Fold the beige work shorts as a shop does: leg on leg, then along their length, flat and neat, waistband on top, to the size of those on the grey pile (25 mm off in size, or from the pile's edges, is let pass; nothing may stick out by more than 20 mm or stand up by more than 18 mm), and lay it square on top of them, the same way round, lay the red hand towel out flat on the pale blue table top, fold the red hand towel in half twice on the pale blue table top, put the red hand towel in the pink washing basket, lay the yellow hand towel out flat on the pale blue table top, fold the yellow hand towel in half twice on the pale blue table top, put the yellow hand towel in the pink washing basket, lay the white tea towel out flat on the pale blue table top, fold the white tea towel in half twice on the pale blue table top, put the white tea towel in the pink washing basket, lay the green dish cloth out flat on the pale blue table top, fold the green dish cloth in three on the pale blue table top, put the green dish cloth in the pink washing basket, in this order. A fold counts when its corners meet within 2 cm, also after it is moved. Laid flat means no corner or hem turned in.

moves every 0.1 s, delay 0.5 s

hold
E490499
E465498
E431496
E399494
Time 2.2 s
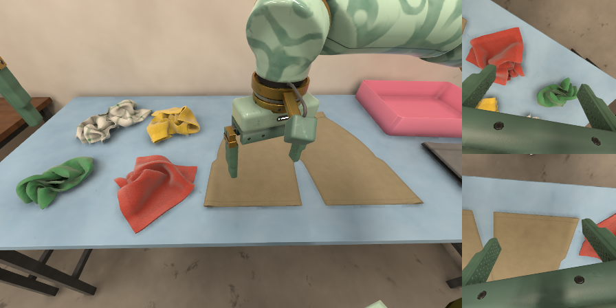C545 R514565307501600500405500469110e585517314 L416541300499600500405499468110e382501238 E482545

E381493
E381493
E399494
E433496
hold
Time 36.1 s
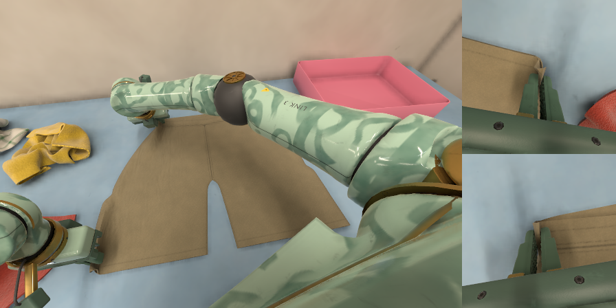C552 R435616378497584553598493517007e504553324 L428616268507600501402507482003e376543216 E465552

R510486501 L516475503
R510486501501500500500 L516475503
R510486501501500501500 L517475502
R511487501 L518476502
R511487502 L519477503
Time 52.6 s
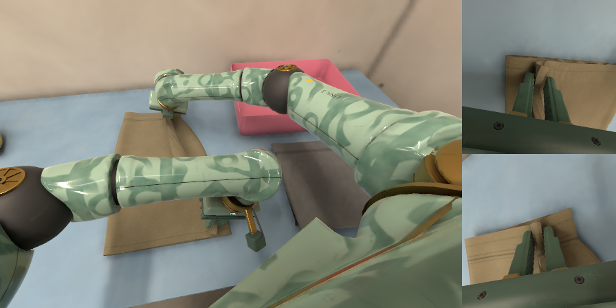C552 R440615386463579549593534514014e526558334 L489617285462592494409462486021e441552270 E465552

R502498500500500498500 L502499499
hold
L501499500
hold
hold
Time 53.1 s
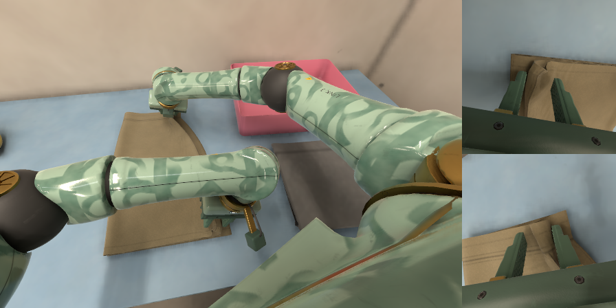C552 R441614387468580550595529515035e525556334 L490616286468595495406468486035e438553269 E465552

R504500500501500498500 L503500500500500498500
R509500501501500496500 L508501501501499495500
R514499502501500494500 L512502502501499493500
R517499502501500493500 L516502503501500491500
R519499502501500492500 L517501503502500491500e500517495
R520499503501500493500 L518501502502500491500e501516495
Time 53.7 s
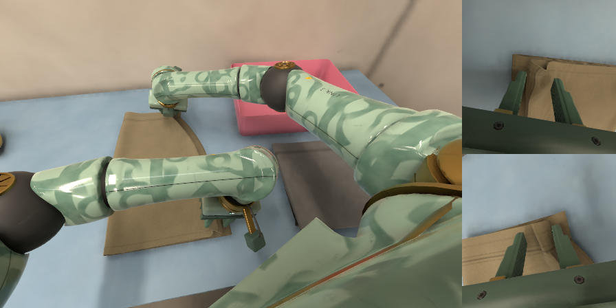C552 R442614387470581551595526515035e525556335 L491616286470595495406470486035e438554269 E465552

R521499503501500494500 L518501502501500492500e503513496
R521499503501500494500 L518500503501500492500
R518498503501500494500 L516500503502500493500
R514497501500500495500 L512499501502500494500
R511495500499500496500 L507497500501500495500
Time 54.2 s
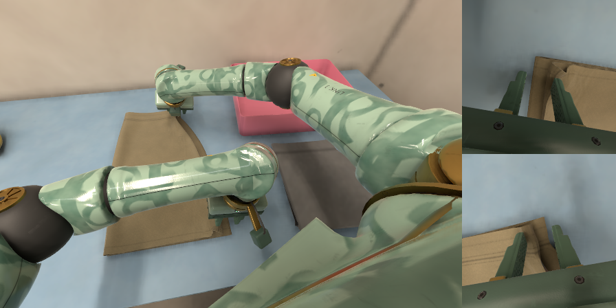C552 R451614388480583552598514515035e529555336 L499617287485599497402485485035e438561267 E465552

R509493498499500497500 L504494500
R508488497499500497500e504490503 L502491500500500498500
R507484496498501498500e504487503 L502487500
R505481495498501498500 L501483500500500499500
R504480494499500498500 L501482499500500499500
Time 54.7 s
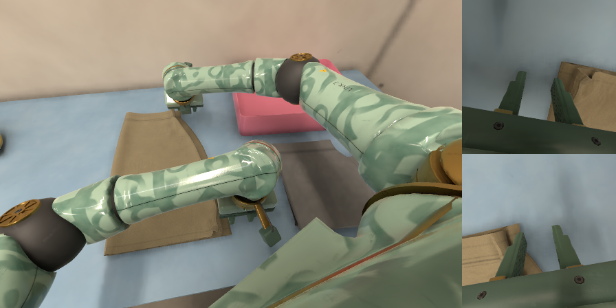C552 R459614389487584553599506515035e533554337 L506617289496600499401496484035e439564266 E465552

R503482494499500498500 L501484500
R502486496499500498500 L501487500501500499500
R501492497
L500498499
hold
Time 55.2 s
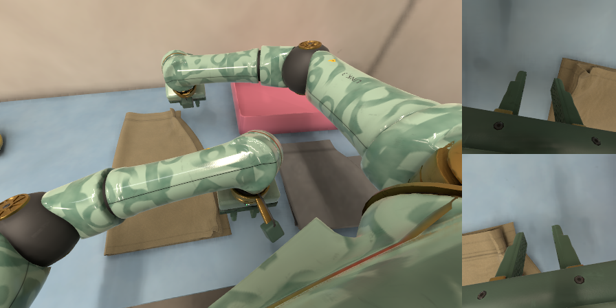C552 R463605387491586551599501515035e536548339 L507610289500600499401499484035e438560267 E465552

hold
R493500499500500502497 L493499498
R486500498501500503492 L485499496e486503497
R477500497503500505500 L477500494e479504495
R472500497504500506496 L472500493e474502493
R470500497504500507500 L469499492e471500491
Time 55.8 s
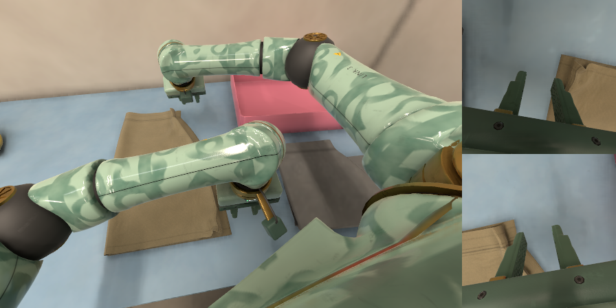C552 R463602386493586550599500515035e536546339 L507607289500600500401501484035e438558268 E465552

R471501497503500507493 L469499492499500501500e472500490
R472503497503500506500 L470501492
R471505499503500505491 L470503493
R470509501 L469508492
R471513502501500501495 L469513492
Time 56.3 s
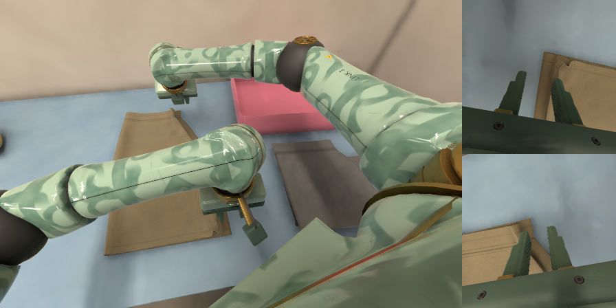C552 R453602385486584553599507515023e529547337 L497606286501600500401501484035e426559264 E465552

R480518502500500500500 L478518494e483518482
R489520503 L489521497
R497520503 L497519499
R500517501 L500516499
R500510500 L501509500
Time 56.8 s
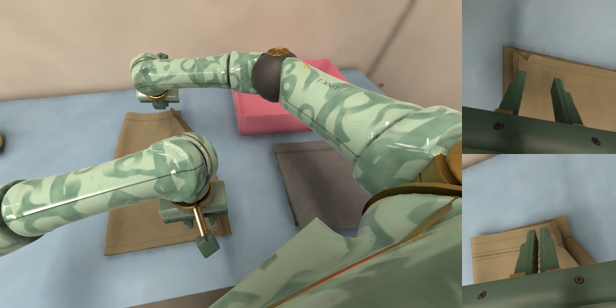C552 R437605385480580556598514515000e515551331 L480609282500600500401500485035e411561256 E465552

hold
hold
hold
R501499500 L502500499
R503500500 L504501500
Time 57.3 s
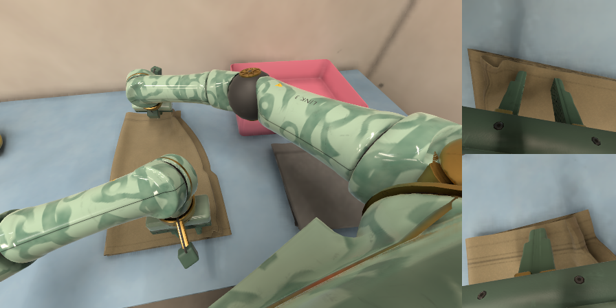C552 R433615386480580556598514515000e508556326 L476618281500600499401500484035e410569252 E465552

R504501500 L505501500
R505501500 L506502500
R505501500 L506502501
R505500500 L506501501501500500500
R505500501 L506500500
R505500501 L506500500
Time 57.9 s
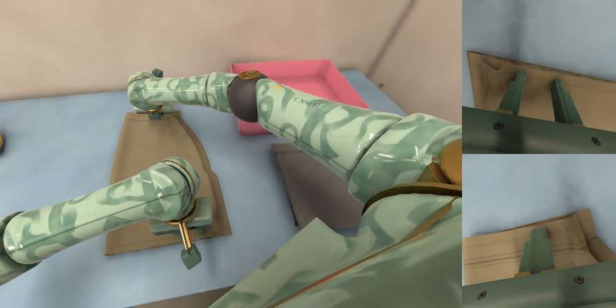C552 R433616386480580556598514515000e509556327 L477619281500600500401500484035e410569252 E465552

R505500500 L506500501
R506500500 L506500501
R506499500 L506499501
R506499501 L506499500
R505499501 L506500500e506504502
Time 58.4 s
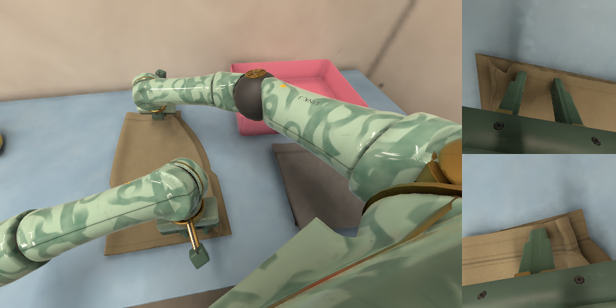C552 R436616387480580556598514515000e512557329 L480620282500600500401500485035e413570254 E465552

R506500501 L506500501
R506500501 L506500501
R506499500 L506500501
R506499500 L506500500
R506500500 L506500500
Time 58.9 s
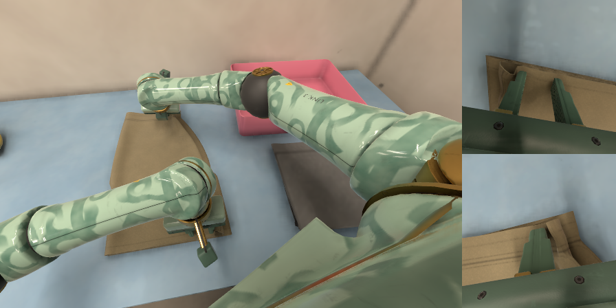C552 R438616387480580556598514515000e516557330 L483620282500600500401500484035e416570255 E465552

R506500501 L506499500
R506500500e506496503 L506500500
R507499501 L506500501
R507499501 L506500501
R506500500 L506499500
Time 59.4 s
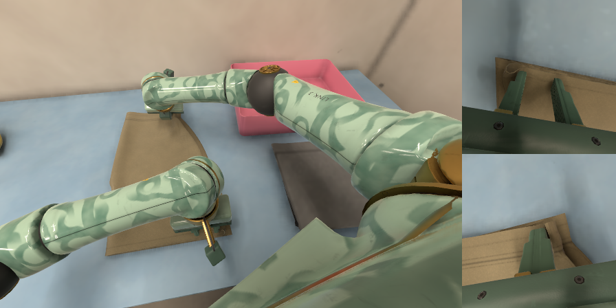C552 R442616388480580556598514515000e519556332 L486619283500600500401500484035e419570257 E465552

R506500500 L505500500
R506499501 L505500500
hold
hold
hold
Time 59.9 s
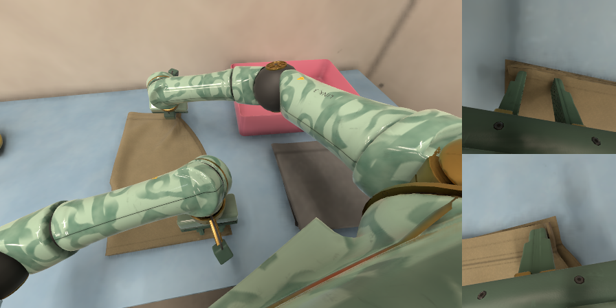C552 R445616388480580556598514515000e522555334 L489620283500600500401500484035e421570258 E465552

R501490498 L499492501
R503479497500500500510 L497482502500501500503
R505468493498503500508 L492473504500504500500e492482504
R507462488495506499505 L486468506499507500504e488480502
R510459483492508499500 L477466508499510500500e483478500
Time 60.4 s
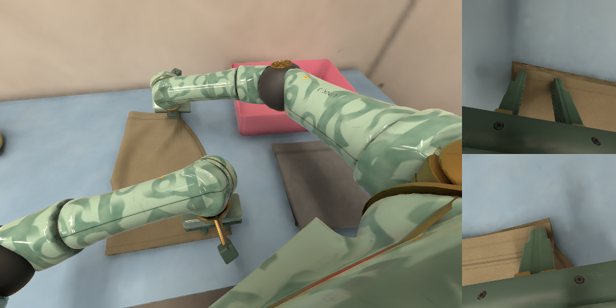C552 R446616388480580556598514515000e524555334 L490620284500600500401500484035e422570259 E465552

R512460479490509499515 L471466511500511500503
R513462476490510499500 L466468512500512500500
R514464475490511499507 L461470513500512500504
R514469475489510499500 L459473511500512500500e475487487
R514475476489510499506 L459476509500512500503e477490486
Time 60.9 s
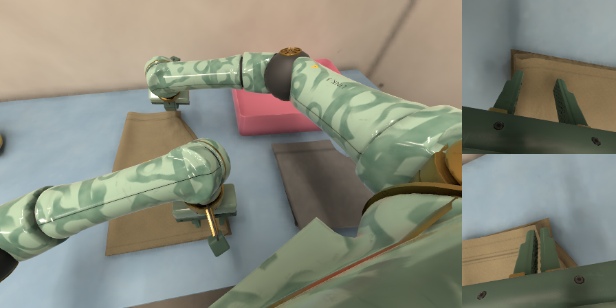C552 R449603385483583553599514509013e528547337 L486608286500600500400500492042e417561260 E465552

R513481479491512500500 L461479506500512500500e479491486
R512485482492513501506 L461481504500513500503e480492485
R511488483492514501500 L461483503500514501500e481494484
R511489484493514501505 L460484502500514501503e481491484
R510490484493514501500 L460484502500514500500e480486482
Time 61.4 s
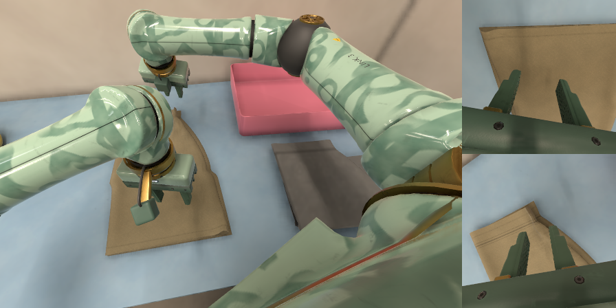C552 R456584372492592539599513489034e532536339 L466592292500600500401500514052e404552254 E465552

R510491485493514501506 L459484501500514500500e481484481
R510491485493515501500 L457484501500514500500e482485481
R511492486494515502505 L456486500500514501505e484487481
R510493487494514502500 L456487499500514500500e485488481
R509493487493514501506 L455487498500514500503e487490481
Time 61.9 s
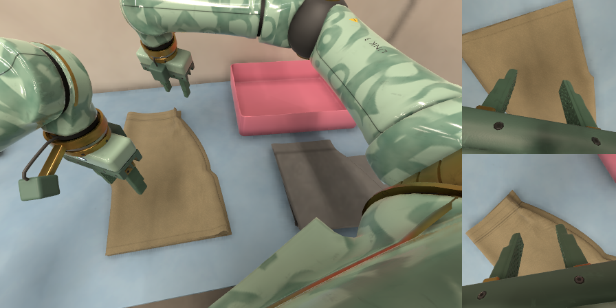C552 R462577363498596527593512465045e535529339 L445583295500600500407500538058e393547245 E465552

R509495488493514501500 L454490497500514500500e488492481
R509494489494514502505 L453491497500514501503e489493481
R509497490494514502500 L453493495500514501500e490494482
R508497491493513501503 L453495494500514501500e491496483
R506498493494511501500 L460497494500511500500e494500488
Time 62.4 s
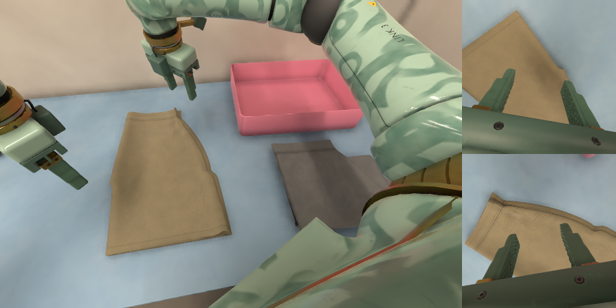C552 R467574356501599515580509440062e538523339 L422575295501600500420501561066e384541235 E465552

R504499495496508501500 L471499496500508500500e496499491
R503499497 L486499498
L496499499501502501500
R501499500500500500500
R500500500
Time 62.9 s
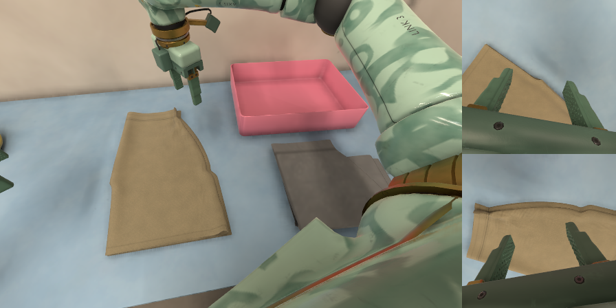C552 R471572351501600504564503423070e542521339 L399572294500600500437501577069e380538227 E465552

hold
hold
B499502497
B496509488
B492518475
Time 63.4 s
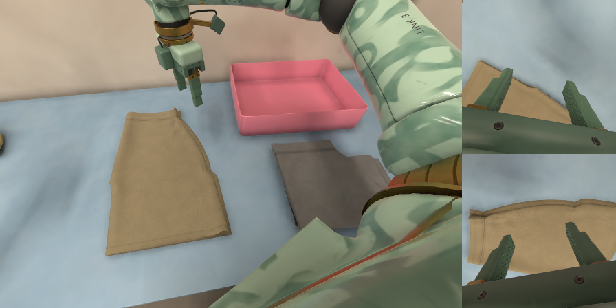C552 R473571350500600500558500418070e544521339 L391572293500600500443500582069e379539224 E465552

B489527463
B486535453
B484542444
B482546438
B481548435
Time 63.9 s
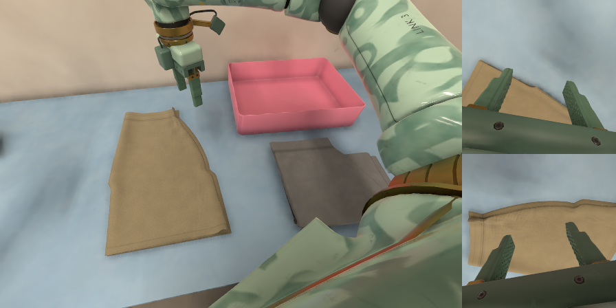C552 R472572350500600500558500418070e543521338 L391572293500600500443500582069e379538224 E465552

B481548435
B482546438
B484542444
B486535453
B489527463
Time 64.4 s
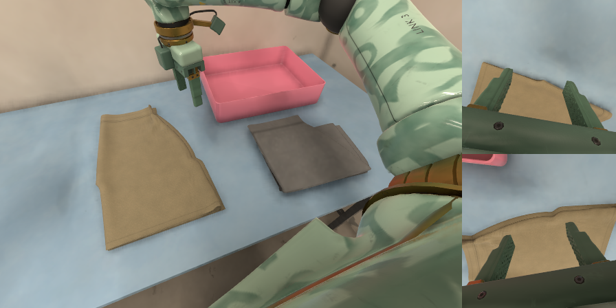C552 R472572350500600500558500418070e544521339 L391572293500600500443500582069e379539224 E465552

B492518475
B496509488
hold
hold
hold
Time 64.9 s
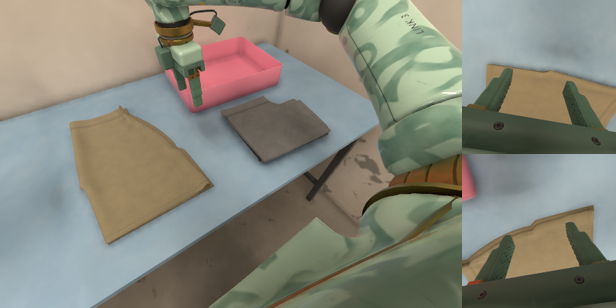C552 R472572350500600501558500418070e544521339 L391572293500600500443500582069e379539225 E465552

hold
hold
E514497
E542493
E573489
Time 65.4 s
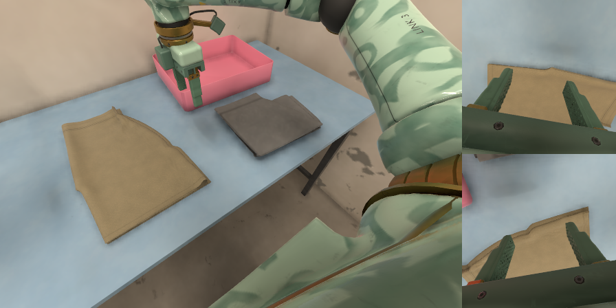C552 R472572350500600500558500418070e544521339 L391572293500600500443500582069e379538224 E465552

E592486
E590487
E566490
hold
hold
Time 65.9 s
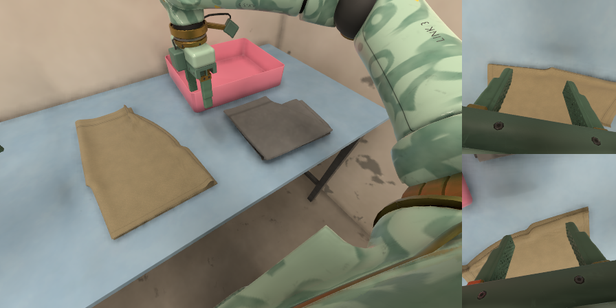C551 R489572352500600500546500411070e558521331 L400572306500600500455500589069e379539240 E473551

hold
hold
hold
hold
R494505502 L504505504
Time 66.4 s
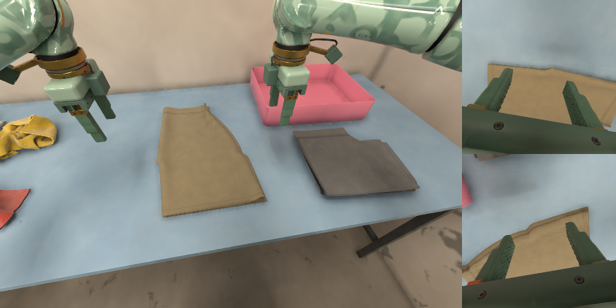C548 R529573348500600500515500401070e588522306 L430573333500600500486500599069e389540278 E492548

R486511505500500500503 L509511509500500500503
R478519509 L515519514
R473525511 L517524517
R472528511 L518528517
R473529510 L518529516
R475530509 L517530515
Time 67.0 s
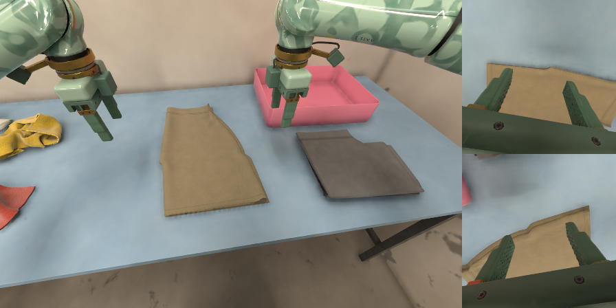C548 R527575349500600500515500401073e585524307 L433575336500600500486500599071e391542280 E492548

R476531508500501501503 L516532514500500500503
R478532507 L514533512
R480533506501500500500 L513534511
R482534505 L512536510
R484534504 L511537508
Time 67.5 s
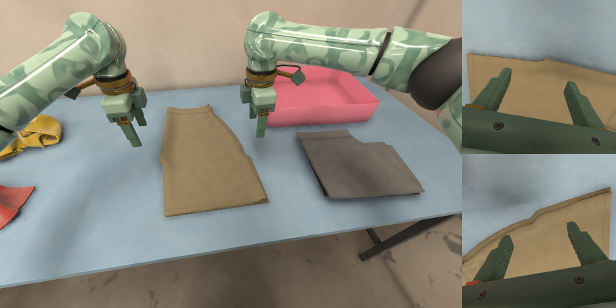C548 R514588354501600500515500401073e573531311 L441588344500600500486500599072e400549285 E492548

R488529503 L509531506501499501500
R491521502 L506522504
R496511501 L503511502501500500500
hold
hold
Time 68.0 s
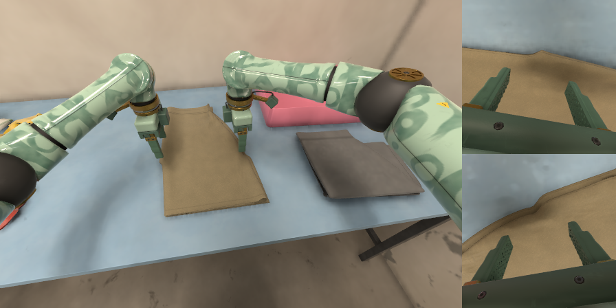C548 R503606358501600500514499401076e560542313 L448607350500600499486501599075e411560288 E492548

hold
R499504499 L500505499
R499509499 L500511499
R499512499 L500513499
R499510500500500501500 L501511499
R499506499 L501507499
